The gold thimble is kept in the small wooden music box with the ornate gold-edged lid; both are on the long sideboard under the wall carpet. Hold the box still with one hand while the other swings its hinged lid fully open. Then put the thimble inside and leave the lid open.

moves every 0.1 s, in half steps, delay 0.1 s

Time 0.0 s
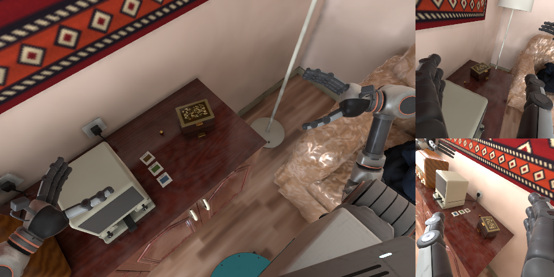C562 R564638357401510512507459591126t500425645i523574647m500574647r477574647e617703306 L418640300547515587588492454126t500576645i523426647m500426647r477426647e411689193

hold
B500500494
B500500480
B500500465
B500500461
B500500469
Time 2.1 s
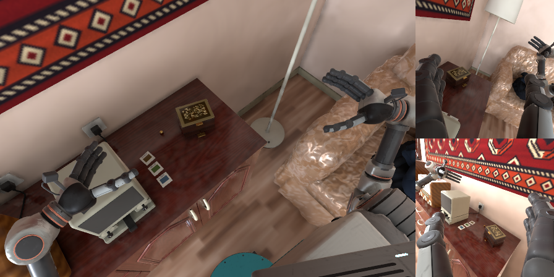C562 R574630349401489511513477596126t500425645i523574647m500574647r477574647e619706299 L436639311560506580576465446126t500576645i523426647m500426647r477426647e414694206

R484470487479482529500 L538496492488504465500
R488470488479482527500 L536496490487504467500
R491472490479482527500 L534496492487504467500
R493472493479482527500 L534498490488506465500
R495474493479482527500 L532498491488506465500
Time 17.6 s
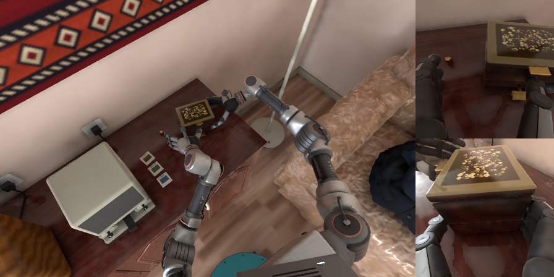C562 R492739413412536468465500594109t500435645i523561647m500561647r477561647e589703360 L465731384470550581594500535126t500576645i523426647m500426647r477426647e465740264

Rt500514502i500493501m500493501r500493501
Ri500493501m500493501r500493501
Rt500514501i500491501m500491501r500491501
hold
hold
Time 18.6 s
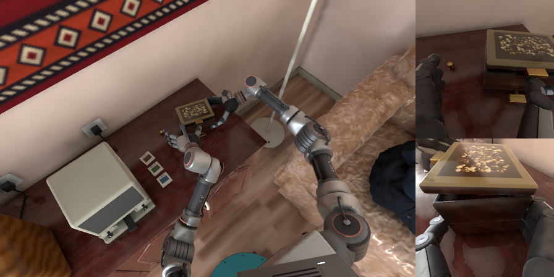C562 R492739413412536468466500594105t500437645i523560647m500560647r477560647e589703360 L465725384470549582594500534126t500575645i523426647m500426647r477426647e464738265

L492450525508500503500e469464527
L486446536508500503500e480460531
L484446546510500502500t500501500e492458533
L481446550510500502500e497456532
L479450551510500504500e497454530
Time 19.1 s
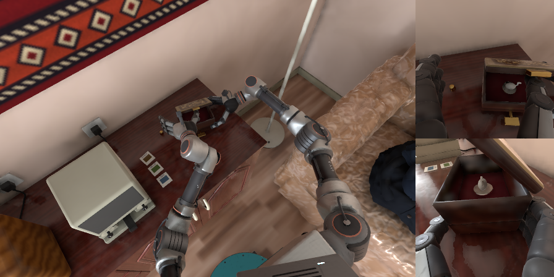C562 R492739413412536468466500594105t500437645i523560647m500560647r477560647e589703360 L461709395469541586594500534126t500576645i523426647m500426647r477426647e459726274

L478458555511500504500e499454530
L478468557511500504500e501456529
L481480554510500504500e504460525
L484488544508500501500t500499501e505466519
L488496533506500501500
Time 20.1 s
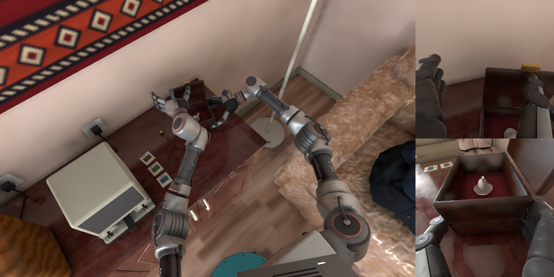C562 R492739413412536468466500594105t500437645i523560647m500560647r477560647e589703360 L454701414467531589594500534126t500576645i523426647m500426647r477426647e461710283

L501498494498500500500
L505494485492498497500e486498498
L511490471485498493500e476494496
L515486460479500492500e480494499
L518488454477500492500t500501500e480492499
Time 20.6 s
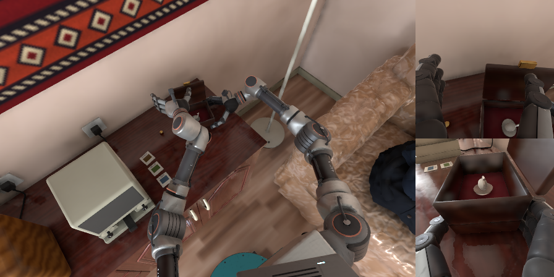C562 R492739413412536468466500594105t500437645i523560647m500560647r477560647e589703360 L456700408469540586594499534126t500575645i523426647m500426647r477426647e457710283

L518488456479500492500e478486500
L514490468483500495500e486486502
L508492479489500496500
L504496490492500499500
hold
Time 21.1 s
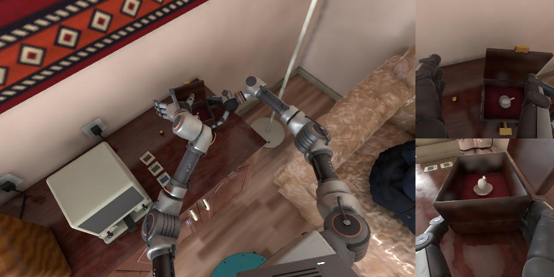C562 R492739413412536468466500594105t500437645i523560647m500560647r477560647e589703360 L459698401471552580594500534126t500576645i523426647m500426647r477426647e454708283

L500500498
hold
L500500500
Rt500513502i500495501m500492501r500495501
Rt500507503i500501500m500497502r500501500
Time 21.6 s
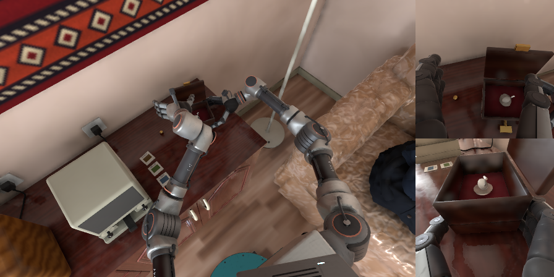C562 R492739413412536468466500594105t500437645i523560647m500560647r477560647e589703360 L459698401471553580594500534126t500576645i523426647m500426647r477426647e454708283

Rt500500503i500516498m500504502r500516498
Rt500491501i500532489m500506501r500533489
Rt500488499i500534486m500510499r500534486
Rt500490498m500510498r500522489
Ri500511492m500507499r500511492
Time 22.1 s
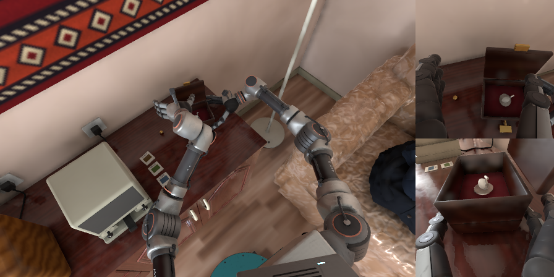C562 R492739413412536468465500594126t500427646i523595635m500571647r477596635e589703360 L459698401471553580594500534126t500576645i523426647m500426647r477426647e454708283

Ri500507494r500507494
hold
R504498503i500503498r500504496 L501500496502500500500
R515490507 L505502483504500501500
R529482511i500501500 L508504467506500501500
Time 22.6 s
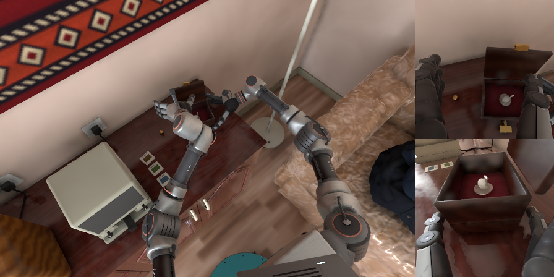C562 R493738413412536468465500594126t500425645i523602629m500574647r477598633e590702361 L459698399470552580594500535126t500576645i523426647m500426647r477426647e454710282

R540474513 L515504448510500504500
R545468512r500507494 L518506432511500504500e478558462
R544464501501500496500 L522506420513500504500e477562456
R541458483504500490500t500505500m500495500r500504496 L520506416515498507500e482564452
R534450457506500487500t500510500m500490500e589466491 L523508415515498507500e486562451
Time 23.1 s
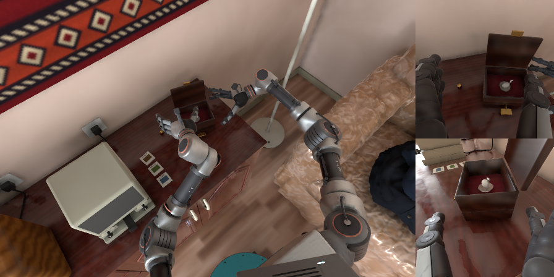C562 R505729414414539469466500594126t500426645i523603629m500573647r477603629e601698360 L464699380468541586594500535126t500576645i523426647m500426647r477426647e449725272

R525444435509502483500t500512500m500489500 L523508415515500507500e486556449
R519446424509502481500t500510500m500490500 L523506413515500507500e489552447
R503448421509502481500t500508500m500490500 L523506413515500505500e490548450
R478458425510500479500t500506500m500490500 L523508415515500505500e492546450
R451470433509500481500t500506499m500490499 L520508416515498507500e493542448
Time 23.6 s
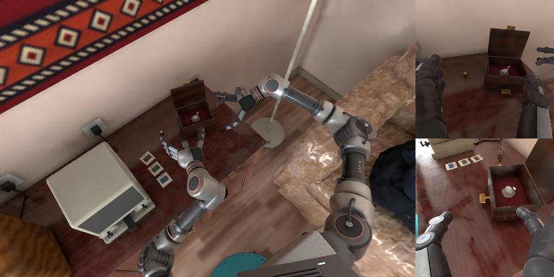C562 R507716395422557475468497595098t500440646i523603629m500556647r477598633e620687357 L470700357467526591594499534126t500576645i523426647m500426647r477426647e445740258

R428486447507500485500t500506499m500489499 L520508416515498507500e493538448
R416496459506500489500t500507500m500489500 L522508417515500505500e493536446
R410502466506502489500t500508500m500488500 L522508417515500505500e495534446
R410506468504502489500t500509500m500488500 L522506419515500507500e495530446
R410506468504502490500t500509500m500488500 L521506424513500506500e496526451
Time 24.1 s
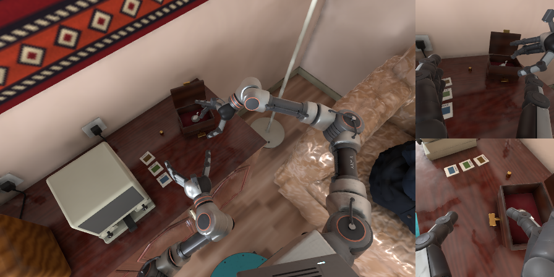C562 R485715383429567479468496595072t500449645i523603629m500539646r477598633e605685362 L476701334466511593594499534126t500576645i523426647m500426647r477426647e444749243

R410506470506502491500t500509500m500488500 L517506436511498504500e497520459
R412506471506500491500t500509500m500490500 L512504455510498504500
R411508475508502489500t500509500m500495500 L507502473
R411516487509502485500t500510500m500496500
R414524506511502482500t500512500m500498500
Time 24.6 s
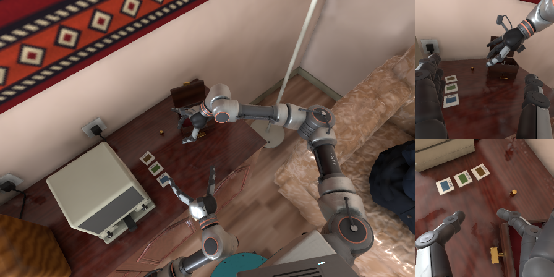C562 R460718377437576483468495595048t500461645i523603629m500527647r477598633e580683365 L479702323465504594594499535126t500576645i523426647m500426647r477426647e443753236

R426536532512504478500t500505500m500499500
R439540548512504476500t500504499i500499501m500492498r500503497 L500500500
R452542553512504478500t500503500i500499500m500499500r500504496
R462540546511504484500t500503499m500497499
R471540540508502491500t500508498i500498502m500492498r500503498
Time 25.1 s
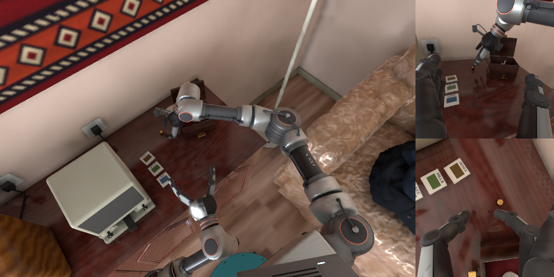C562 R445728388453588492469492595036t500469645i523600632m500523646r477598634e552681360 L479702323465504593594499535126t500576645i523426647m500426647r477426647e443753236

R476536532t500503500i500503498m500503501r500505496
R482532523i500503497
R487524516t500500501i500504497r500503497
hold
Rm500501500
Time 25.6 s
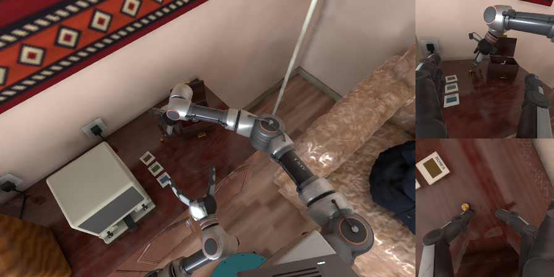C562 R440735393454588493469491595035t500472645i523601631m500525647r477601631e543683355 L479702323465504594594499535126t500576645i523426647m500426647r477426647e443753236

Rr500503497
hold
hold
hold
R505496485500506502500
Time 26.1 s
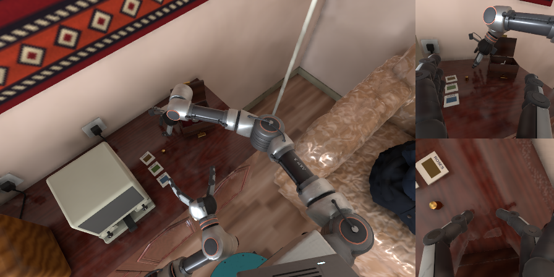C562 R440735393454588494469491595035t500473645i523603629m500525647r477600632e543683356 L479702323465504594594500535126t500576645i523426647m500426647r477426647e443753236

R508492465499512504500e551498521
R516488444499518508500
R518486428498522512500
R517496426496522511500
R511508433496518510500
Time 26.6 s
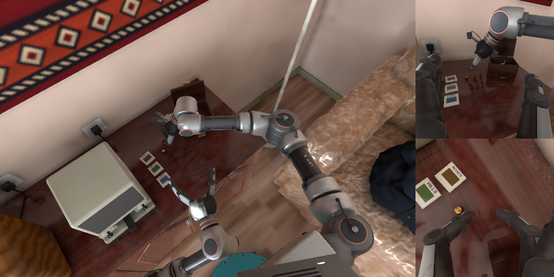C562 R444733378447585502487490599035t500473645i523603629m500525647r477600631e559685362 L479702323465504594594500535126t500576645i523426647m500426647r477426647e443753236

R505516448497514508500
R502516464497510506500
R499510480
hold
hold
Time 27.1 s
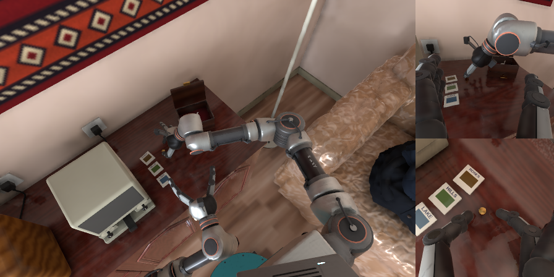C562 R444736369444582505495491599035t500473645i523603629m500525647r477600631e563689362 L479702323465504594594500535126t500576645i523426647m500426647r477426647e443753236

hold
R498510500
R496518499
R494524499e494506497
R492524499
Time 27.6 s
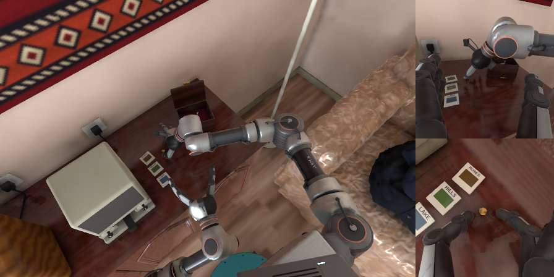C562 R444738369444583504495491599035t500473645i523603629m500525647r477600631e563690362 L479702323465504594594500535126t500576645i523426647m500426647r477426647e443753236

R492522497
R496518499
R498512500
hold
hold
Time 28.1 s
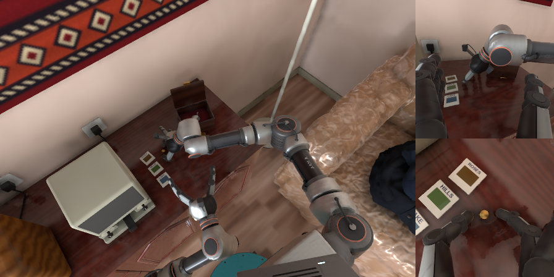C562 R443743369444583504495491599035t500473645i523603629m500525647r477600631e561692361 L479702323465504594594500535126t500576645i523426647m500426647r477426647e443752236

Rt500503500m500497500r500503498
Rt500505500m500495500
Rm500495500
Rt500505500m500495500
Rt500505500m500495500
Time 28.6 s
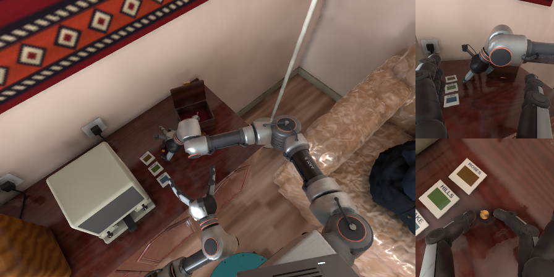C562 R443743369444582504495491599026t500477645i523603629m500521647r477602629e561692361 L479702323465504594594500535126t500576645i523426647m500426647r477426647e443752236

Rt500505500m500495500
Rt500505500m500495500
Rt500505500m500495500
Rt500505500m500495500
Rt500505500m500495500
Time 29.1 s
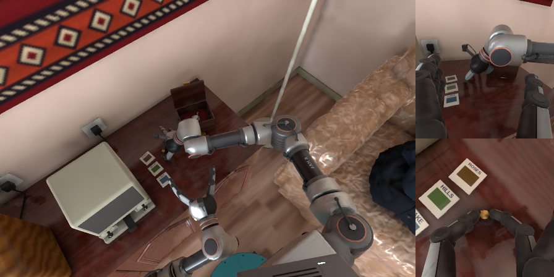C562 R443743369444582504495491599013t500484645i523603629m500514647r477603629e561692361 L479702323465504594594500535126t500576645i523426647m500426647r477426647e443752236

Rt500501500m500497499
Rt500504498i500497502m500492496r500497502
Rt500507497i500494505m500487494r500494505
Rt500508496i500494505m500487494r500494505
Rt500509496i500494505r500494505
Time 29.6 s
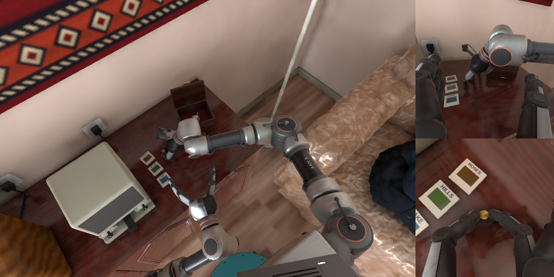C562 R443743369444582504495491599010t500485645i523598633m500512646r477598633e561692361 L479702323465504594594500535126t500576645i523426647m500426647r477426647e443752236

Ri500494505r500494505
Ri500493505r500493505
Rt500508497i500493504r500493504
Ri500493504r500493504
R500496500i500493504r500493504
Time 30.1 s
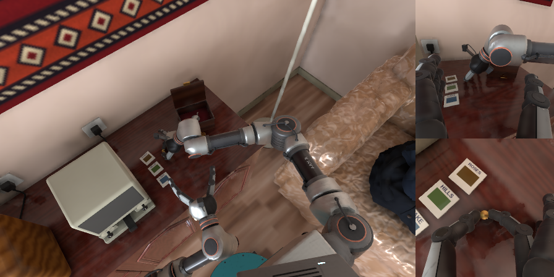C562 R443743369444582504495491599010t500485645i523588640m500512646r477588640e561692361 L479702323465504594594500535126t500576645i523426647m500426647r477426647e443752236

R500484500i500493504r500493504
R500468502i500493504r500493504
R500450502i500494503r500494503
R502436500500502498500
R504428503500512498500e503456507
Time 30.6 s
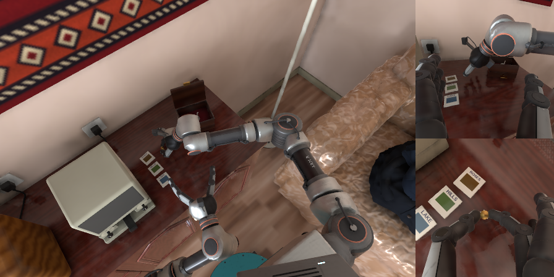C562 R443732369444583505495491599010t500485645i523579645m500512646r477579645e561687362 L479702323465504594594500535126t500576645i523426647m500426647r477426647e443752236

R507428507500520498500
R510436512502528498500
R514448515504534499500
R515456517504538499500
R519460517504538499500
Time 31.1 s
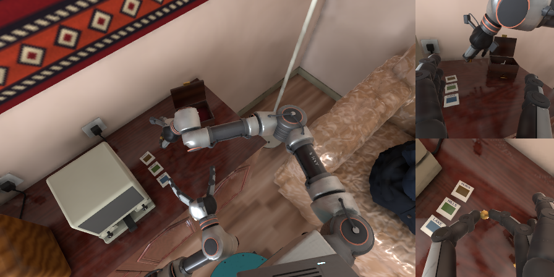C562 R446716373448583522523489597010t500485645i523579645m500512646r477579645e561679363 L479702323465504594594500535126t500576645i523426647m500426647r477426647e443753236

R523466522505536497500
R526472527505536497500e500476500
R528478529505536497500
R531480534504538499500
R534484536504538499500 L500500500
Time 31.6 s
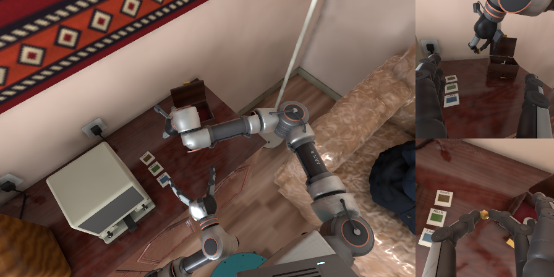C562 R453709380460583539551485585010t500485645i523579645m500512646r477579645e561674363 L479702323465504594594500535126t500576645i523426647m500426647r477426647e443753236

R536486539505536497500
R539490543505536497500
R543494546505538497500e506488503
R548498551505538497500e506488501
R551502555505538497500e506496501
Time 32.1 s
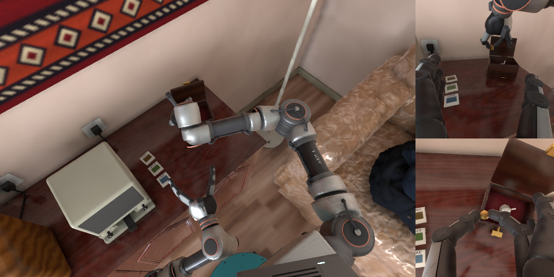C562 R466706393480581555579481558010t500485645i523579645m500512646r477579645e562671363 L479702323465504594594499535126t500576645i523426647m500426647r477426647e443752236

R555508560505536497500e513504504
R554514562505536497500e510506504
R545524558501530496500e502510502
R530532552497522495500e492510501
R511542544491512492500
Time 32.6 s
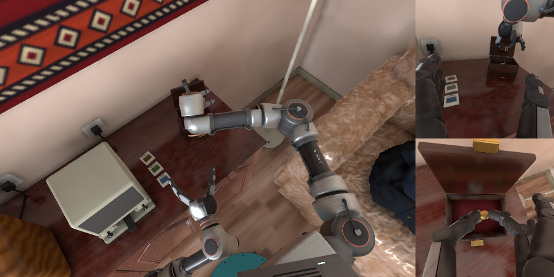C562 R479711409499581559592477533010t500485645i523579645m500512646r477579645e564673363 L479702323465504594594500535126t500576645i523426647m500426647r477426647e443753236

R498546536489504492500
R493542527489502494500
R493534519491500494500
R496518510
hold
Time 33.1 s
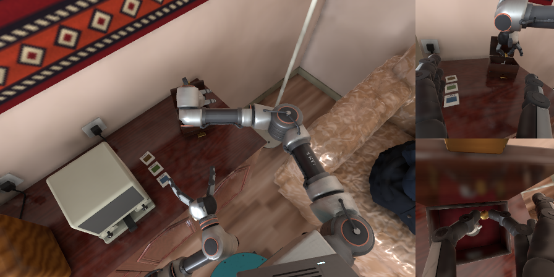C562 R478721416505586551591475533010t500485645i523579645m500512646r477579645e557677362 L479702323465504594594500535126t500576645i523426647m500426647r477426647e443753236

R500500500
hold
R500502500
R498512500500500502500
R498526500
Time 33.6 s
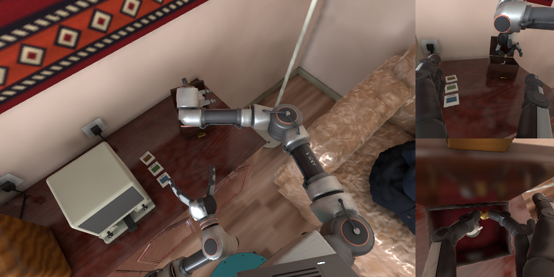C562 R478722416505586551591476533010t500485645i523579645m500512646r477579645e557678362 L479702323465504594594499535126t500576645i523426647m500426647r477426647e443753236

R500534500
R500536500
R500528500e500506500
R500522500
R500518500
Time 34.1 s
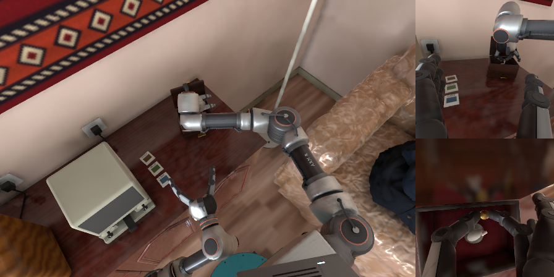C562 R477730416504586551591476533010t500485645i523579645m500512646r477579645e557681361 L479702323465504594594500535126t500576645i523426647m500426647r477426647e443753236

R500516500
hold
R500502500
hold
hold
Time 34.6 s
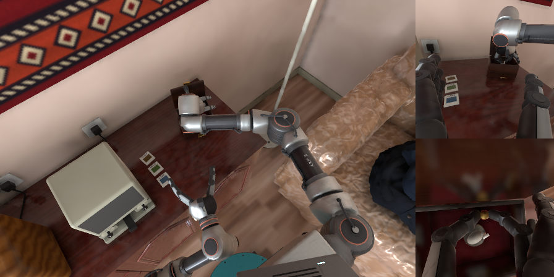C562 R477732416504586551591476533010t500485645i523579645m500512646r477579645e557682361 L479702323465504594594500535126t500576645i523426647m500426647r477426647e443753236

Rt500504498m500494498
Rt500499500m500499500
Rm500501500
Rt500499500m500502500
Rt500498500m500502500
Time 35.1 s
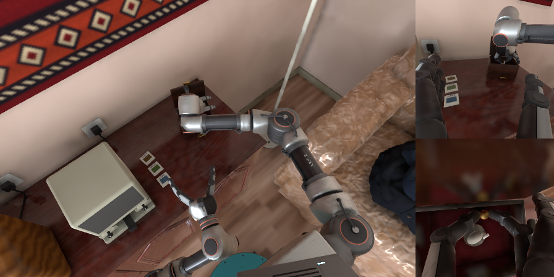C562 R477732416504586551591476533013t500483645i523579645m500514647r477579645e557682361 L479702323465504594594500535126t500576645i523426647m500426647r477426647e443753236

Rt500497500m500502500
Rt500494500i500510495m500506500r500510495
Rt500496500i500514492r500514492
Rt500497500i500517490r500517490
Ri500513491r500513491
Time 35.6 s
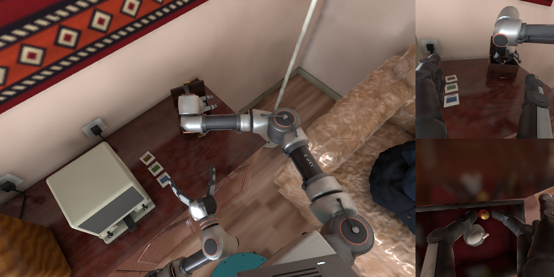C562 R477732416504586551591476533024t500478645i523591638m500520647r477591638e557682361 L479702323465504594594500535126t500576645i523426647m500426647r477426647e443753236

R500492500i500510492r500510492
R500478500
R500460498r500503498
R503446494i500506494
R506432487502498502500t500494500m500505500r500504496
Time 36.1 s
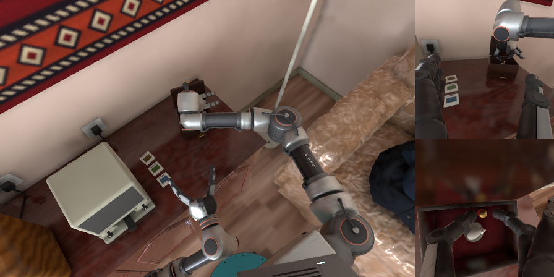C562 R478724415504586551591476533025t500478645i523598633m500521647r477599633e558679362 L479702323465504594594499535126t500576645i523426647m500426647r477426647e443753236

R513424472501498504500t500489500m500511500r500504496e533462508
R518422454503496509500t500487500i500504496m500513500e548462514
R525426437504494515500
R528432430503492517500
R528434432503492517500
